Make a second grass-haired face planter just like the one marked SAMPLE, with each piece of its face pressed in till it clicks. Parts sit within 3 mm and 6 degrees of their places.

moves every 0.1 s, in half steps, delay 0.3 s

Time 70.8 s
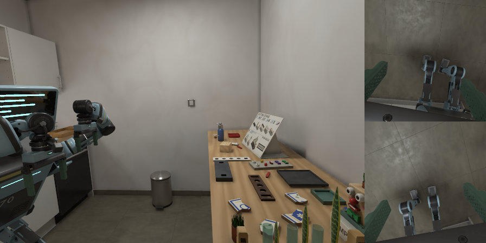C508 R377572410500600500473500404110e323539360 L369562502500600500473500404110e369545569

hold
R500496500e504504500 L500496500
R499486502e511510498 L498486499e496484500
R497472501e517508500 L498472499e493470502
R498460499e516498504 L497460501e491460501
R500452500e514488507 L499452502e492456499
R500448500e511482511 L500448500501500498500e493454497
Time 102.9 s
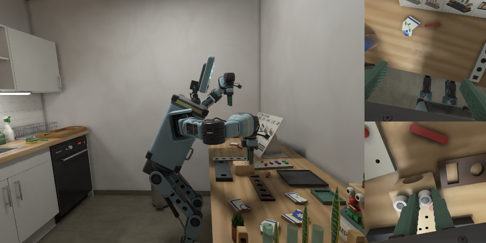C508 R583595503500600500493500400026e527541451 L592526634500600500487500401110e577508700

R502474501
R511458506
R541466526500498500503e546476519
R575484545500496500500
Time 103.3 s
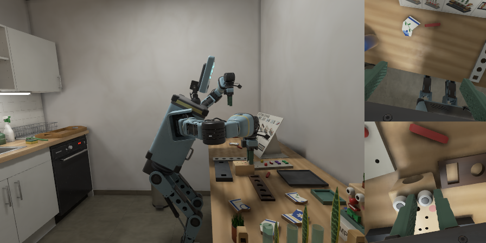C508 R583595503500600500493500400026e527541451 L592526634500600500487500401110e577508700

R589496554500494500500
R589504554500494500500
R578526548501496498500
R564548539501496498500
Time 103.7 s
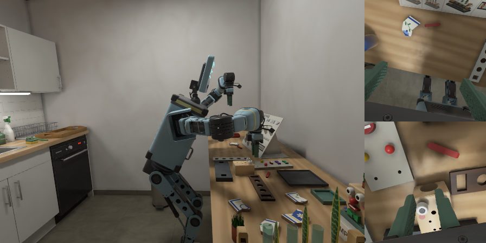C508 R595589509499600500496500400029e537537455 L592526634500600500487500401110e577508700

R537558520e531516525
R514554507e512518509
R502532501e502512501
hold
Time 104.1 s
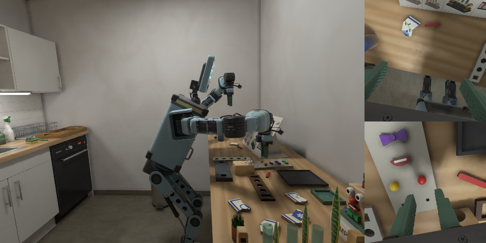C508 R611596519499600500499500400029e553539466 L592526634500600500487500401110e577508700

hold
hold
R500512500
R500524500498498499500
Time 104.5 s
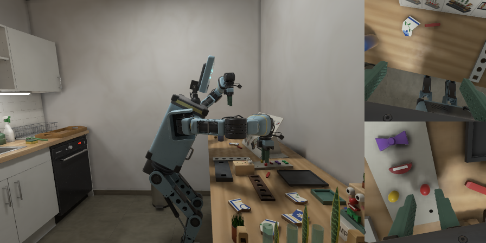C508 R611601520500600500499500400029e555541467 L592526634500600500487500401110e577508700

R500528500
R500526500500500500500
hold
hold
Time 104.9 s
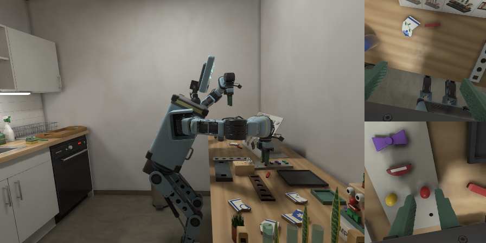C508 R611605520500600500500500400029e555542467 L592526634500600500487500401110e577508700

R500500500500500500470
hold
hold
hold
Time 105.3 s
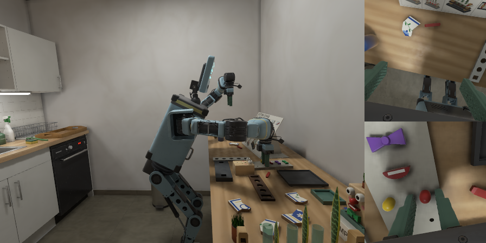C508 R611607520500600500499500400029e555543467 L592526634500600500487500401110e577508700

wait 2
R500478500
R496452499
R485428494
R472420490500502500500
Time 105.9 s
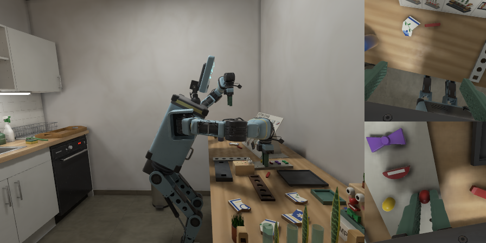C508 R611607520500600500499500400015e555544467 L592526634500600500487500401110e577508700

R447432482e458466469
R424454474500504500500
R412478467502506501500
R408494466501504503500
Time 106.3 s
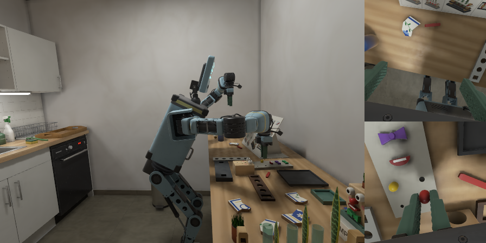C508 R608593518501600500499500400015e552538465 L592526634500600500487500401110e577508700

R412504467499504502500
R422510473499504502500
R449524481
R478534492
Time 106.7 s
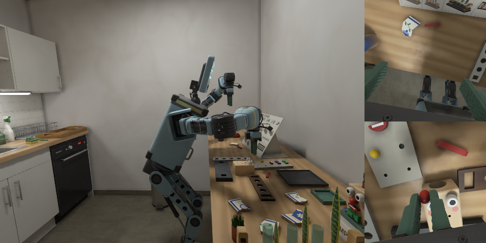C508 R590587512501600500496500400015e537536455 L592526634500600500487500401110e577508700

R493526497
hold
hold
hold
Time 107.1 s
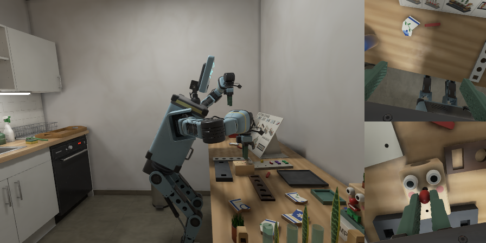C508 R578592508500600500494500400015e526539450 L592526634500600500487500401110e577508700

R502506501500502500500
R503512499
R501514498
R500514500
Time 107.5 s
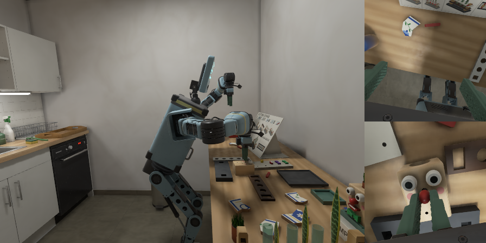C508 R578593507500600500494500400015e526540450 L592526634500600500487500401110e577508700

hold
hold
R501506498
hold
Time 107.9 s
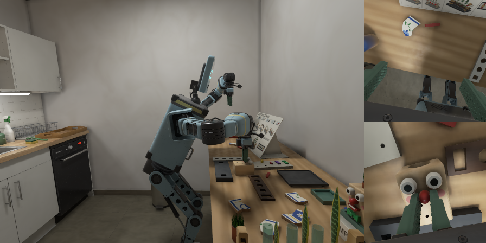C508 R578595508500600500493500400015e526541450 L592526634500600500487500401110e577508700

R501506498500500500510
R501506498500500500508
hold
hold
R500496500
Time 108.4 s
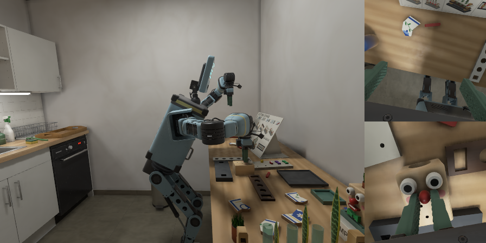C508 R578596507500600500493500400024e526541450 L592526634500600500487500401110e577508700

R500478500
R507460503500500500525e507480503
R537466516e539476517
R568482530500498500500
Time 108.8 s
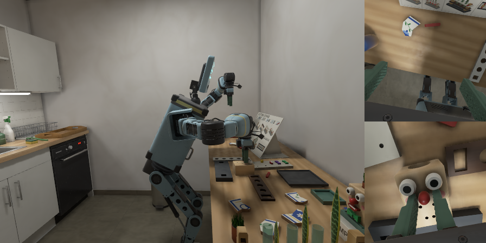C508 R578595507500600500493500400023e526541450 L592526634500600500487500401110e577508700

R587494537500496500500
R590500538500496500500
R589498537501496498500
R587498537499496497500
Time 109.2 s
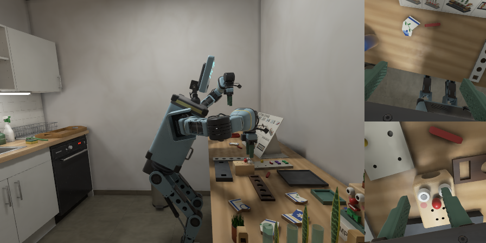C508 R588589512500600500494500400048e534537454 L592526634500600500487500401110e577508700

R589500537e567490555
R587506537500496500500
R574528530
R556552523
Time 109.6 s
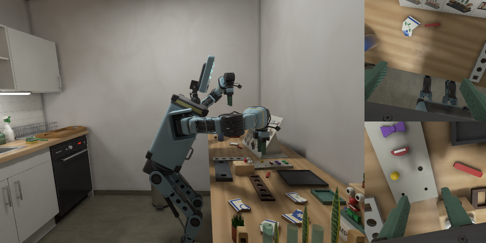C508 R608589520500600500497500400048e551536464 L592526634500600500487500401110e577508700

R532558512
R512548502
R503528499
hold
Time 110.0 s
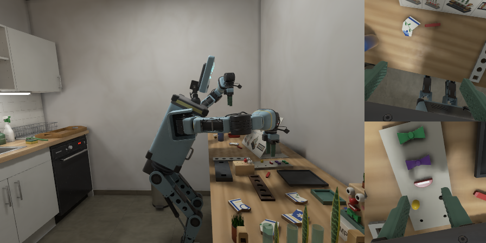C508 R623596526499600500499500400048e563538476 L592526634500600500487500401110e577508700

hold
hold
R500512500
R500526500
R501532498
